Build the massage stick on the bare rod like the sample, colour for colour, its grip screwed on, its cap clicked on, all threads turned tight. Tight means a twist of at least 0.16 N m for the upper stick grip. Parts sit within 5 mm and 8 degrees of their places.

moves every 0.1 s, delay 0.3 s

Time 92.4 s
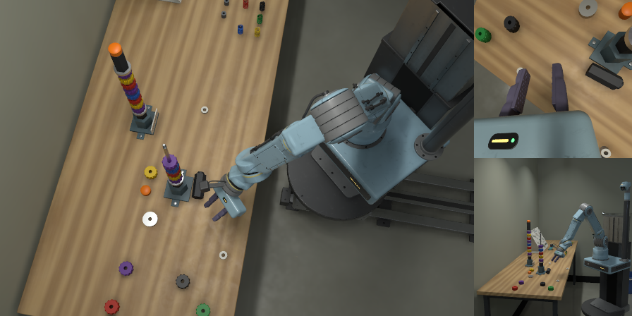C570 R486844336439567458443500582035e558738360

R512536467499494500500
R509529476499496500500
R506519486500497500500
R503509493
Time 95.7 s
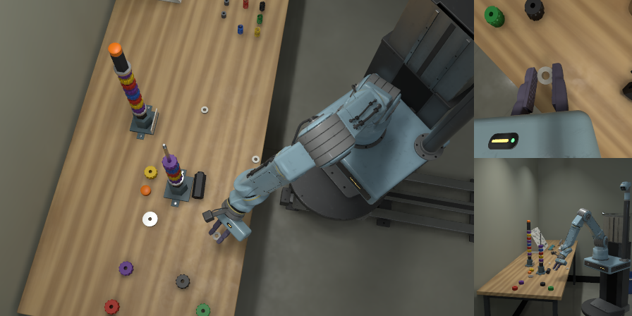C570 R487847327445567450432500574022e555740361

R489455531
R489456531500501500500
R489457531
R490459529501501500500
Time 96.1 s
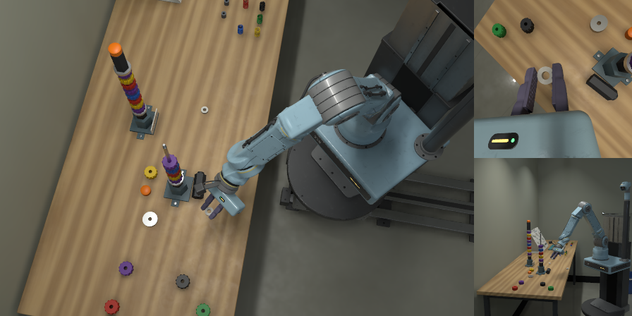C570 R482828340445567450433500574022e559727379

R489460528
R488461527500501501500e516490519
R486461527e515492511
R484458526
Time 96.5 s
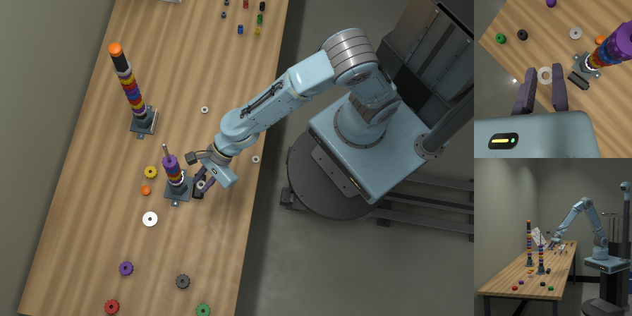C570 R477810353444567451434500575022e566719395

R480457525500501500500
R475458520
R475465513
R481476507
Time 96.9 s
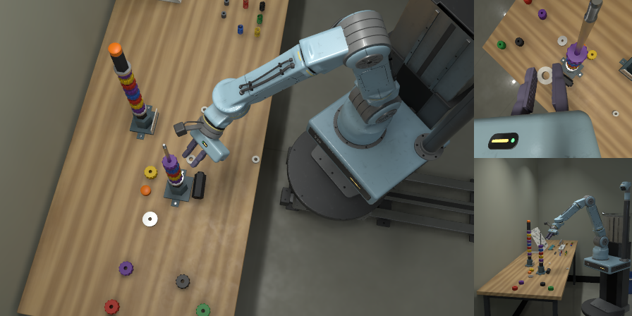C570 R471792365443567451435500576022e571717400

R489486502
R495494499
hold
hold
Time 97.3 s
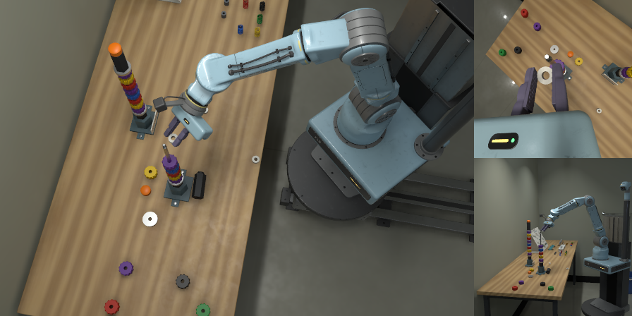C570 R462779370443567452435500576022e568718400

hold
R494501495
R489502491
R490507491
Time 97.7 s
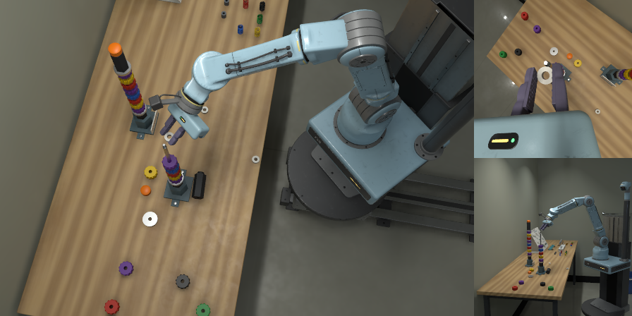C570 R461778370443567452435500576022e568718399

R495509495
R498512498
R499514499
R500518500
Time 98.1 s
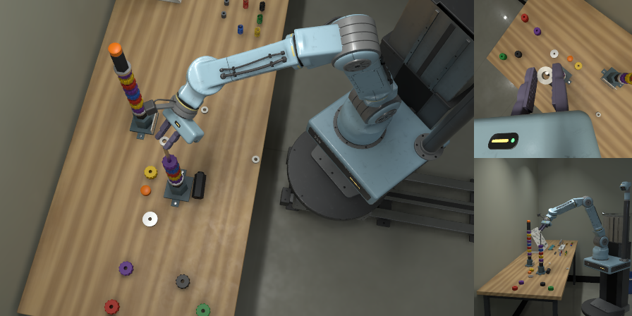C570 R458780367443567452435500576022e564719397

R500523500
R500536500
R499545500
R499543500
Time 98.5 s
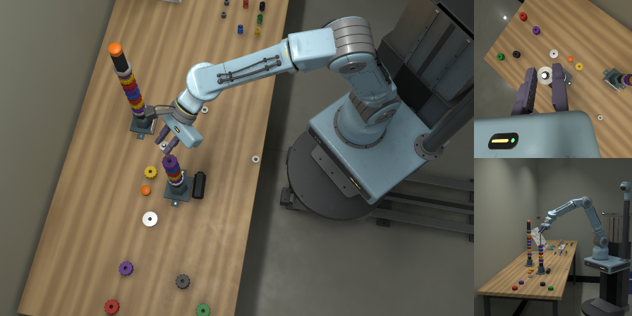C570 R458787367443567452435500576022e562721397

R500533500
R501523500500500499500
R500515500
R500507500
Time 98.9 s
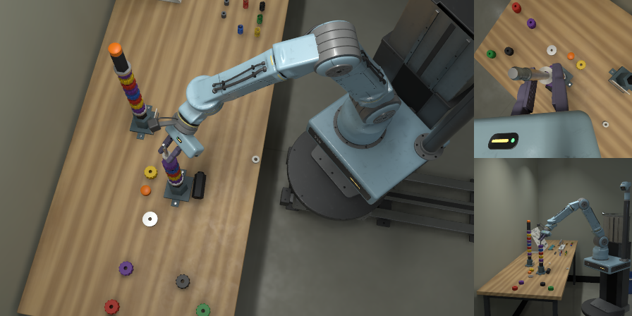C570 R457804366443567452435500576022e554725397

hold
hold
R499499501500500500510
R499499503
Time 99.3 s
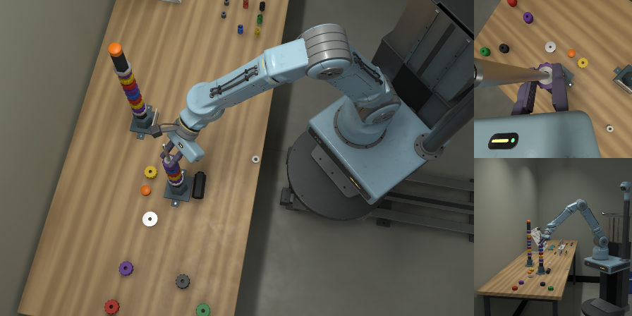C570 R457809366444567452435500576022e552726397

R505498508
R513495513
R524491521
R531490526
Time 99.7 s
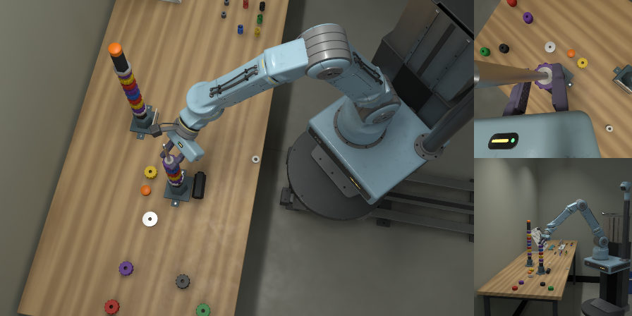C570 R457809367444567452435500576033e552725397

R528491523
R519494515
R509498507
hold
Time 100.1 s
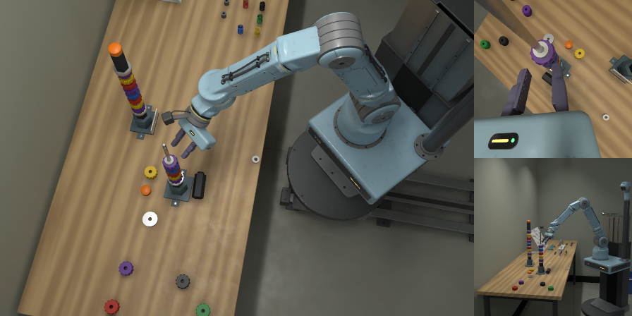C570 R468805377443567452435500576033e562720403

hold
hold
hold
R500499500
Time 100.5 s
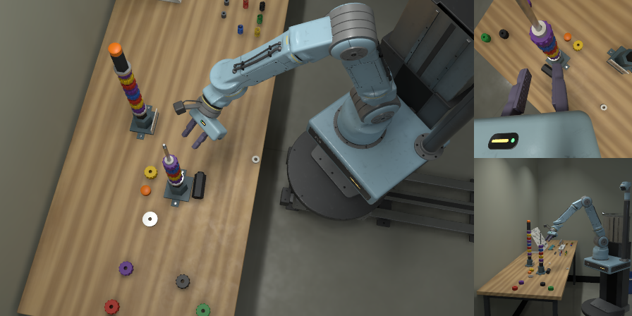C570 R471804380444567452435500576033e564719404

Re504503500
Re506506500
Re507509501
Re508510502
Re510513502
R500499500500500501500e511514501
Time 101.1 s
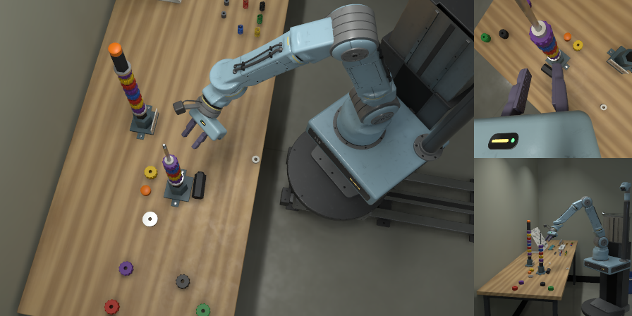C570 R471804380444567452435500576033e566721404

Re511516501
Re510517502
R500499499e510517502
Re509517501
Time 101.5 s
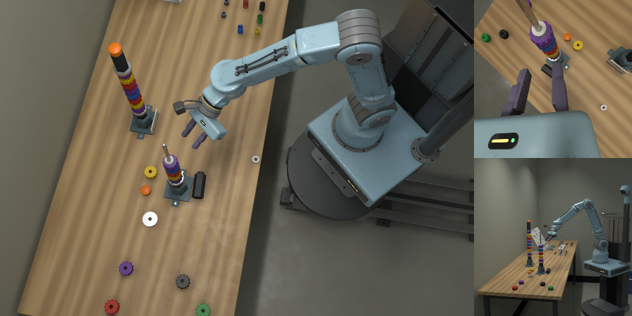C570 R471804380443567452435500576033e570727405

Re509518501
Re508518502
Re507517502
Re506515501
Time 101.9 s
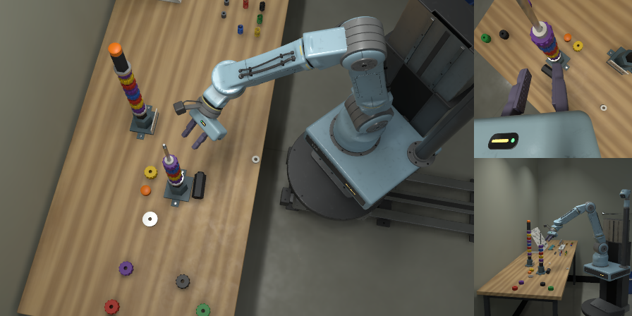C570 R471804379443567452435500576033e575735406

R500500500e504512501
Re503510501
hold
R500501500e501504500
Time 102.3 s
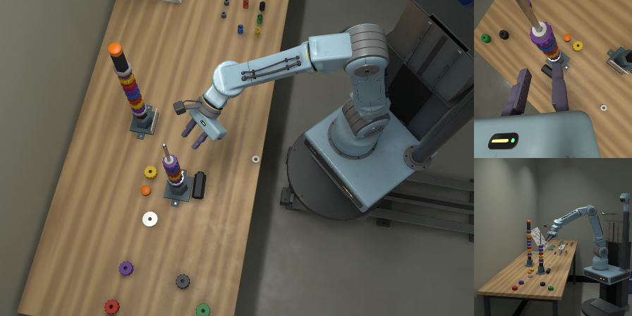C570 R471804379443567452435500576033e577741406

hold
hold
hold
hold
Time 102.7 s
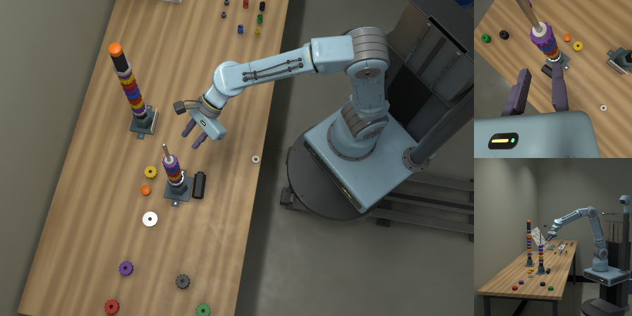C570 R471804380443567452435500576033e578743406

R501505494500500500518
R503510487499500501500
R507517476499500502500
R511524467498501502500
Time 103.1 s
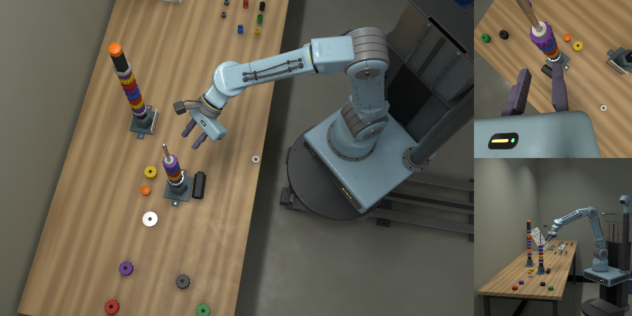C570 R471805379443567452435500576034e578743406

R508527459498501503500
R502527458497501504500
R496525460497500504500
R491522464497500503500
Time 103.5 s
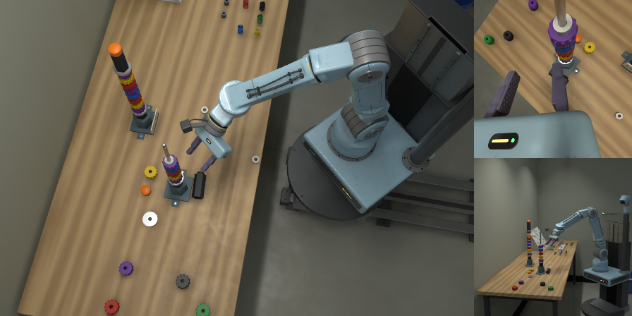C570 R475814365440563451436500577051e577744403

R487520465497500503500
R484519464497500504500
R481519463496501505500
R478520461496501505500
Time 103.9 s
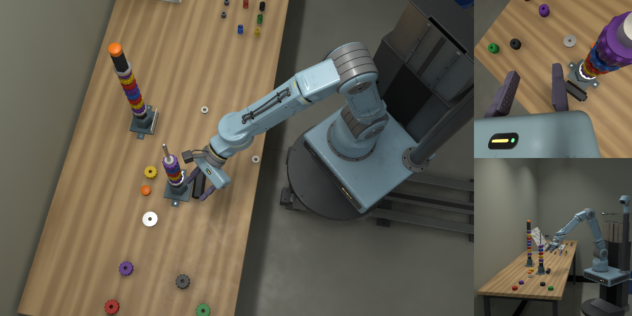C570 R472824349437558448437500577051e568747396

R475520460496501506500
R472520460495501506500
R471518461495501506500
R469518461495501506500
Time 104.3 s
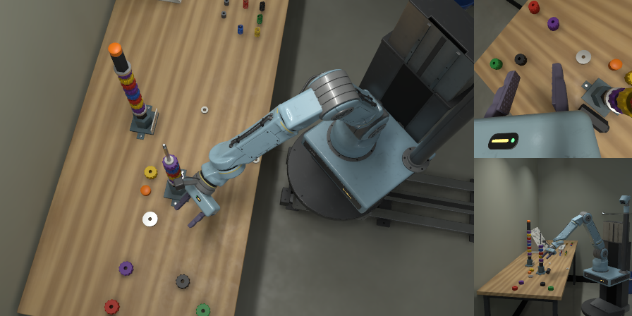C570 R462833332432550446438500578051e558756381

R468517462496501506500
R467517463496501506500
R468517463495501506500
R467517464496501505500
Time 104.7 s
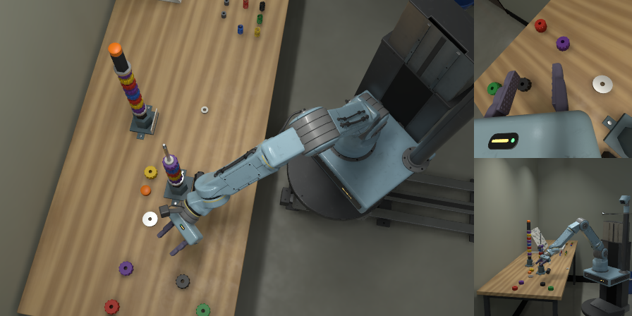C570 R450841315428541444439500579051e549770364

R466516465496500505500
R465517465496500505500
R466517467497501504500
R469516470497501504500e478551492
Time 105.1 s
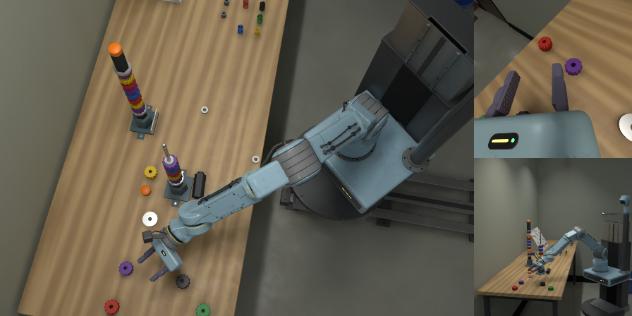C570 R436849298424532443440500580051e540789353

R472514474497500504500
R478513480
R486510486499500501500
R492504494499501501500
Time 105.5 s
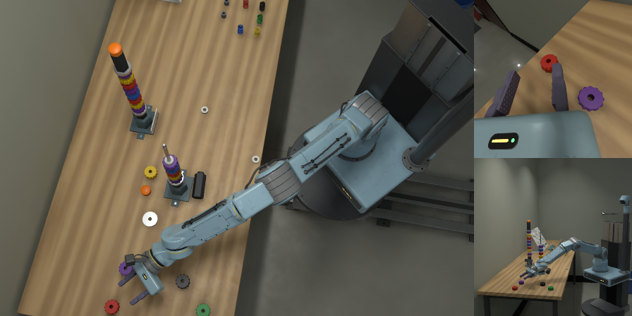C570 R423856285422526442440500580051e530812348

hold
hold
hold
R500504496500500500463
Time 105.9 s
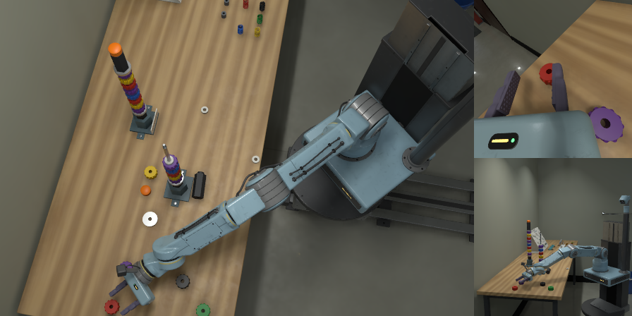C570 R419859281422524443441500581051e527821348

R500508492
R501513488
R501514488
R501513491
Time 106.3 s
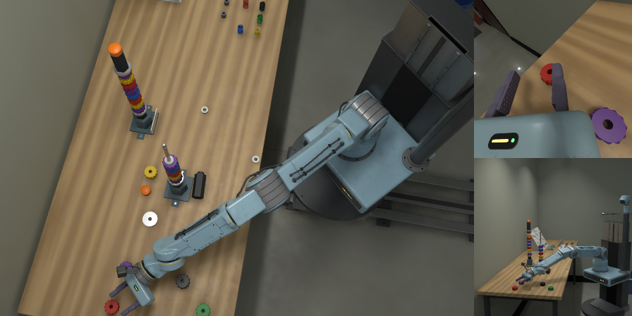C570 R419861279422525443441500581044e527824348

R500509497
R500506500
R499504500
R500503500
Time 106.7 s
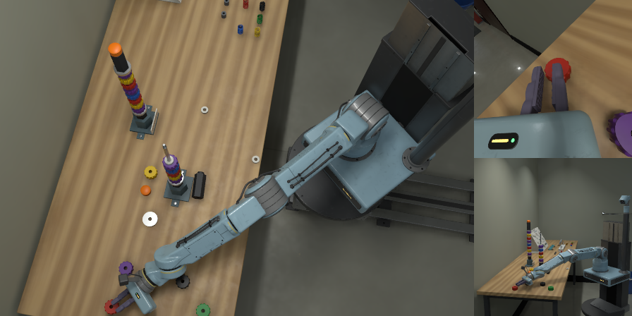C570 R420866275422525443441500581014e527831346

hold
R503502502
R507503505
R513503509
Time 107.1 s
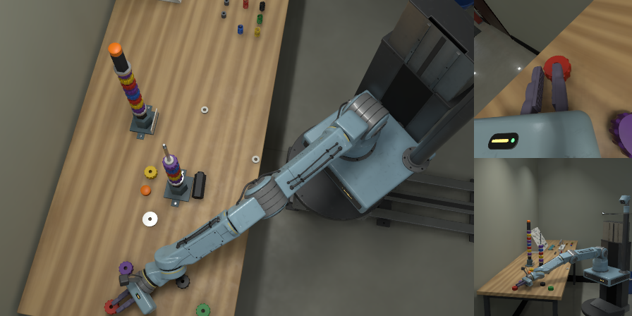C570 R420867275422524442441500581014e527832346

R517503512
R520503514
R519503514e514474494
R515503511e509480498
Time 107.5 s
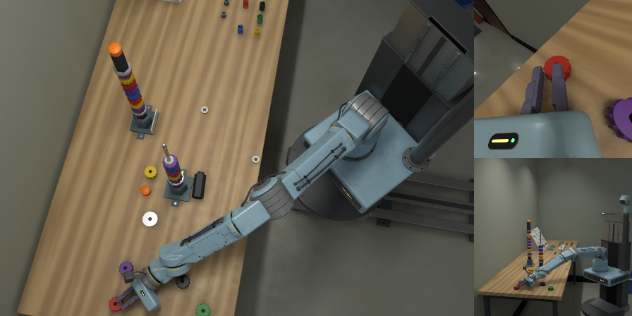C570 R425867279422524442441500580014e532823342

R510503507
R506503503
hold
hold
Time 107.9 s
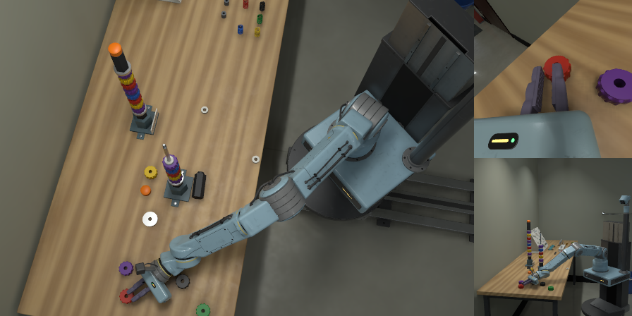C570 R431867283422523442441500581014e537815341

R500497501
R500492501501500499539
R499485502502501497500
R498485503504502494500
R496489505506504490500
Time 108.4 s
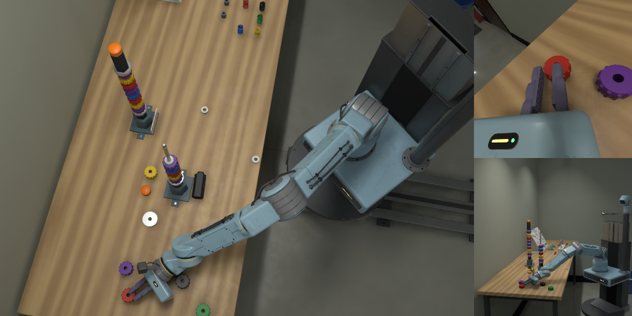C570 R431866284422524443441500581014e537813341

R494497508507505488500
R492500509508506487500
R491501508508506487500
R493499507506504490500
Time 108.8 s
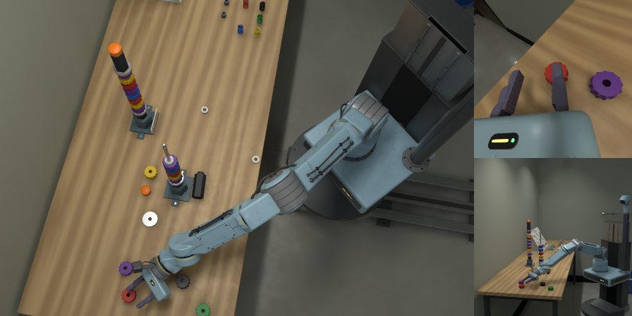C570 R430861285423536448445501583053e535806346

R495500506504503493500
R498500503503502496500
hold
R500500500
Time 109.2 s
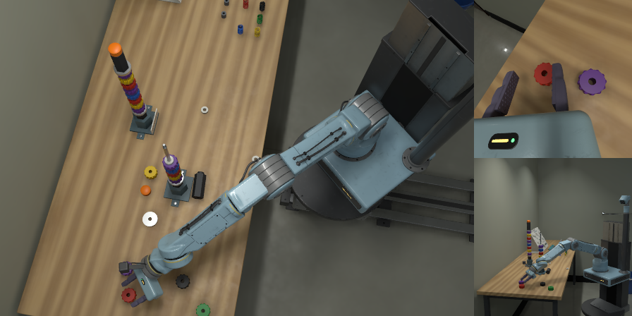C570 R426862289426553459451500587053e527807355

hold
R499501499
R497506497
R495512496
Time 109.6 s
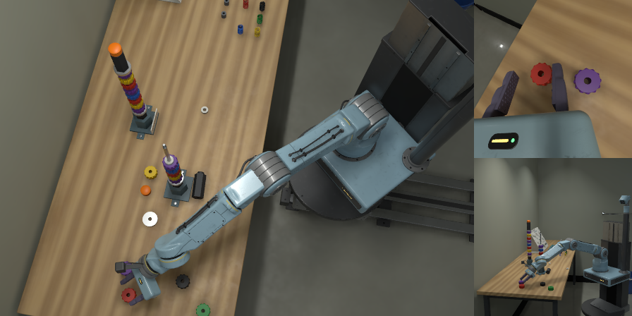C570 R426861289427556461452500588053e526808355

R495518496
R496519497499500500500
R498518498
R499514500
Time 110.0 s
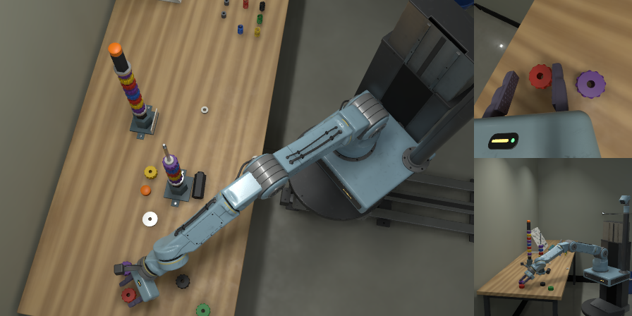C570 R424866288427556461452500588053e524813355

R500507500
hold
hold
R500500500500500500478
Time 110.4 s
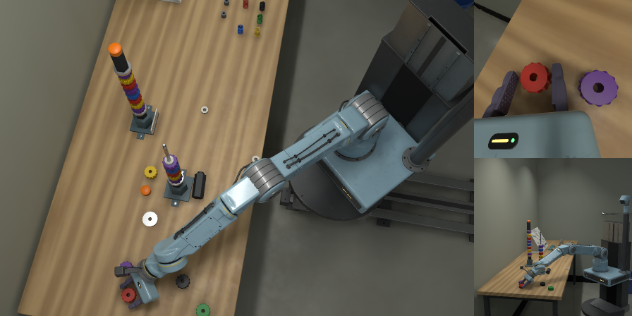C570 R423872288427556460452500588053e524818354

hold
hold
hold
hold
hold
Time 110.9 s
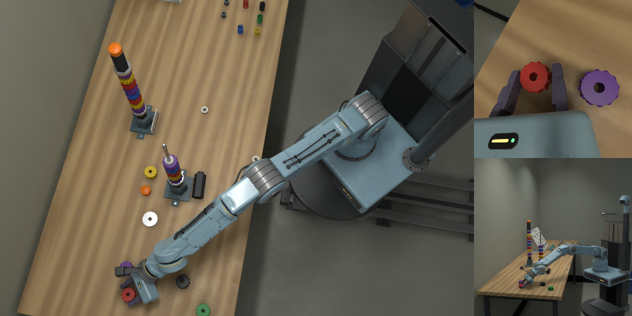C570 R424872288427556460452500588041e524818354

R501499500
R501493501
R503484503
R510474511500501500500
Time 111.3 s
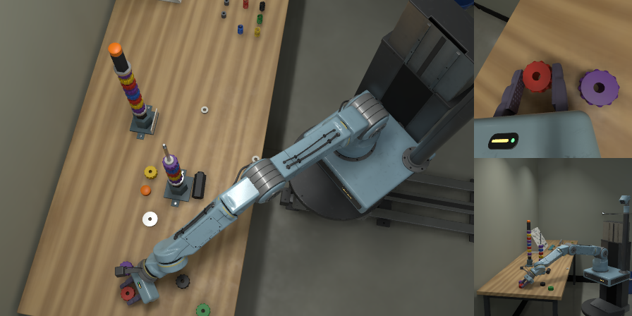C570 R424872288427556460452500588040e524817354

R518467520500502500500
R523463527500504500500
R525463531501505500500
R525463531501505499500
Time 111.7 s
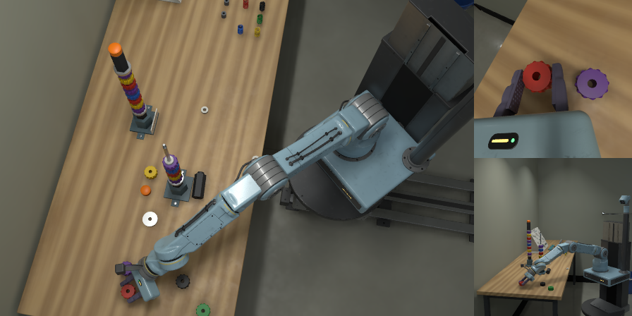C570 R427864291427555461453500588040e529803355

R525463532500505499500
R525464532500505500500
R525464532500506500500
R524463533500507500500
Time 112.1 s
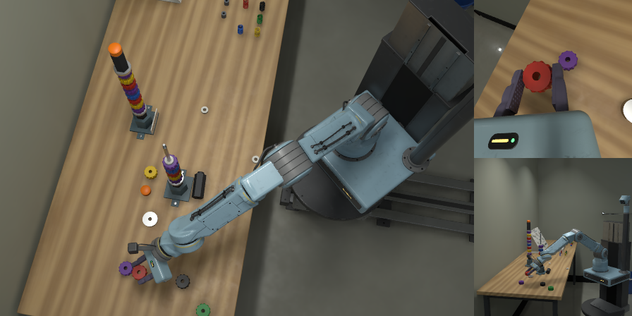C570 R437847304424556466459500591040e542781358

R523463534500507499500
R523464533501506499500
R523464534501506500500
R523464534500506500500
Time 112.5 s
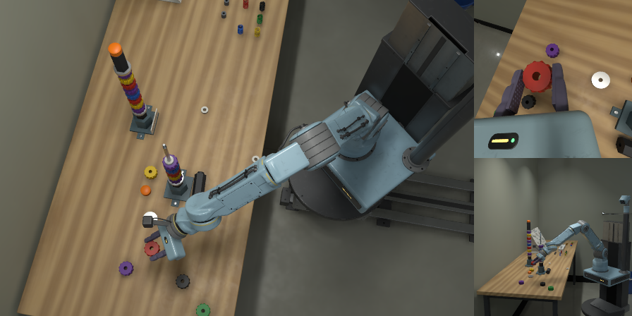C570 R447832318422555472467501594040e556765364

R522464535500507500500
R520464536501507500500
R520464535501506500500e528481526
R519463537500506500500e527482529
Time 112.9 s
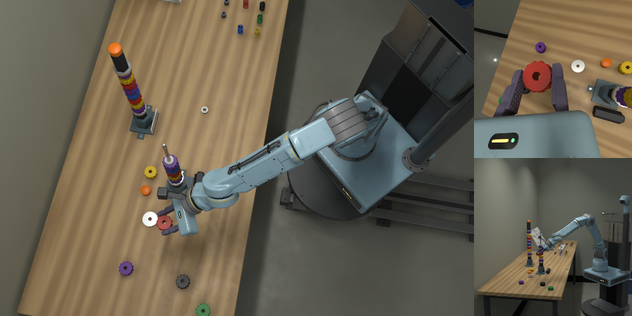C570 R457816333420556479475501597040e570754374

R518464536500505499500e524484532
R515464538500505499500
R512464539500505500500
R507463538500504500500
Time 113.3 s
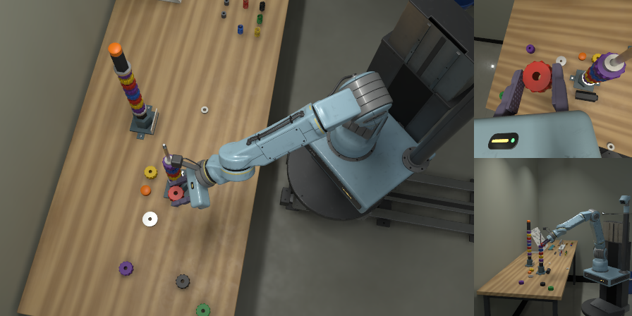C570 R465800349418556486484500599040e581746387

R502464535500503500500
R497472525500503500500
R495482514
R496491506
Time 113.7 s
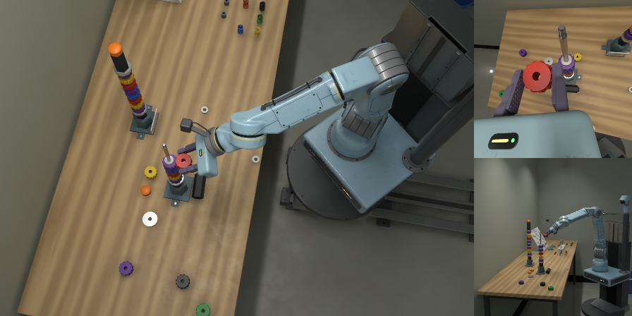C570 R469784365418556491490501599040e588742400

hold
hold
hold
R492500499
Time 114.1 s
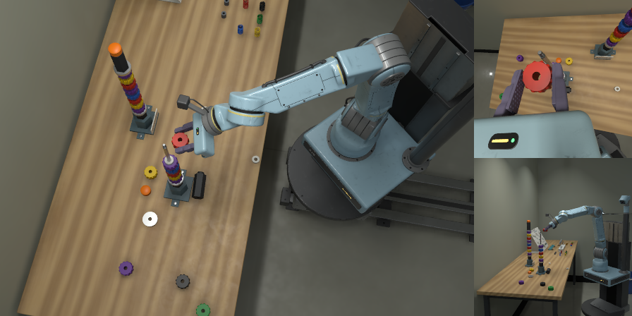C570 R468777371417556493492501600040e588741402

R485500498
R477500498
R475500498
R482505498
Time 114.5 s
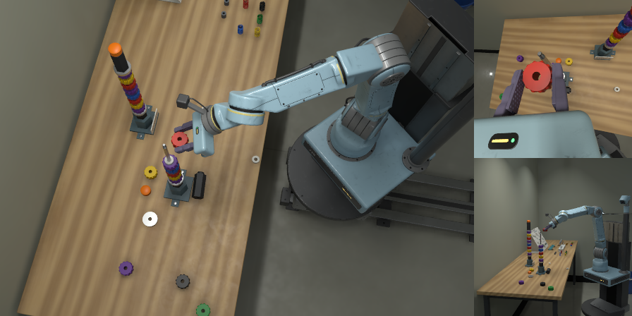C570 R466777371417556493492500600040e585742399

R492509499
R499511500
R500513500
R500516500
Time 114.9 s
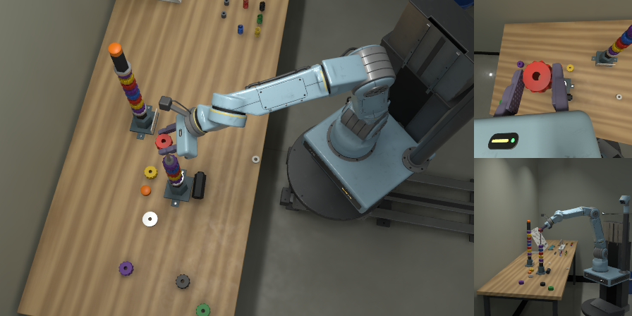C570 R458779370417556493492500600040e579744395

R500522500
R500533500
R500542500
R500539500
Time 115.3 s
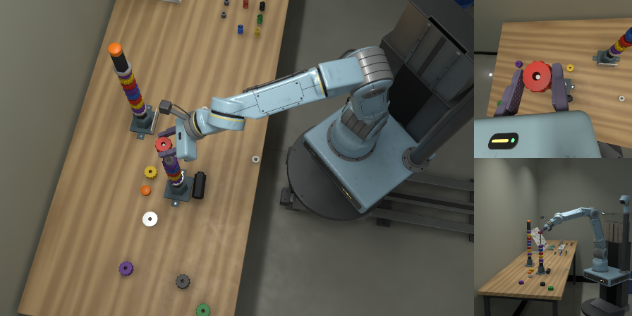C570 R457785370417556493492500600040e578745394

R500531501
R501521501
R500514500
R500506499
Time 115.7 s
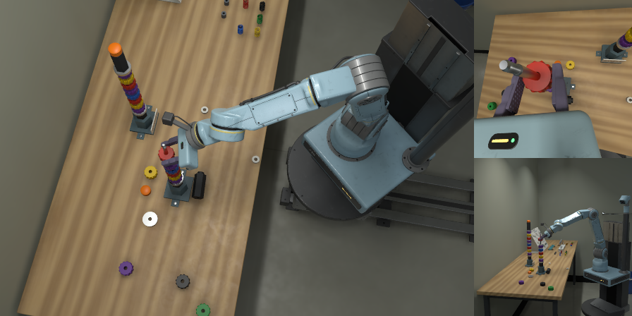C570 R457801370417556493492500600040e575746390

hold
R500501501
hold
R500501501500500500510
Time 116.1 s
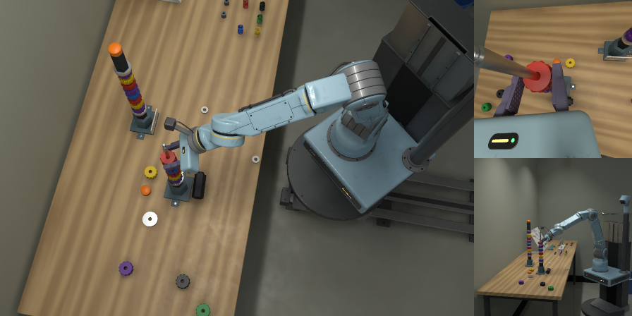C570 R458806370417556493492501600040e575747388

R500501502
R501499502
R507497503
R515497504501500500484
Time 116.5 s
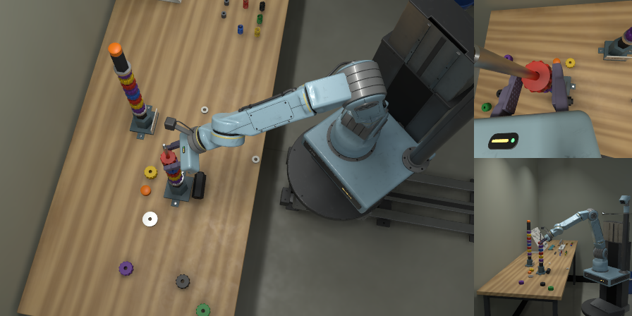C570 R458806371417556493492501600050e575747388

R524503511500500499500
R529512520500499499500
R527522531500498498500
R521530535501497498500
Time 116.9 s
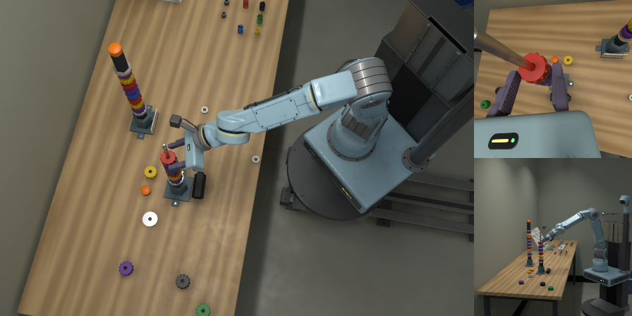C570 R464806373417556493492500600040e580745390

R516533539501497498500
R514535538501497498500
R512535538500497497500
R511536538500496497500
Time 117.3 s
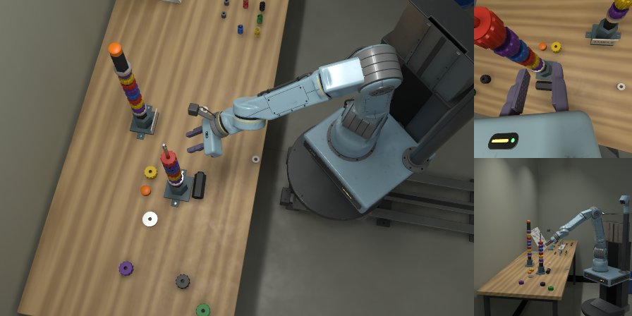C570 R473818388419558490488500599034e583743398

R510535539500496497500
R509536538501496497500
R506536538501496497500
R504537539500496497500
